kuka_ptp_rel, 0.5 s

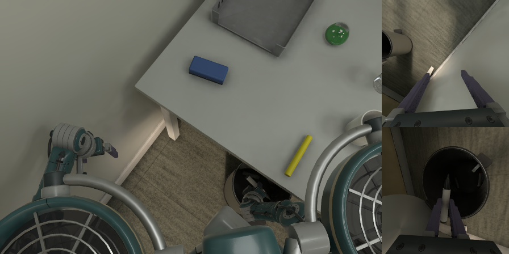R joints 30 6 -122 39 20 -49 67, 253 -208 414, 34 -36 -87, -48 73 -49, 17. L joints 62 47 -61 76 70 -93 23, 397 295 733, 0 0 -100, 0 100 0, 80. Torso joints 410. Camera 189 60 1605, 28 -5 -96, -17 -99 0

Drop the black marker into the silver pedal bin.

R: PTP_REL {A1 -1.20, A2 -0.42, A3 0.19, A4 -3.18, A5 -0.86, A6 2.41, A7 0.16}
R: GRIP(7.7)
L: PTP_REL {A1 -0.02, A2 0.04, A3 0.01, A4 0.09, A5 0.02, A6 -0.02, A7 0.05}
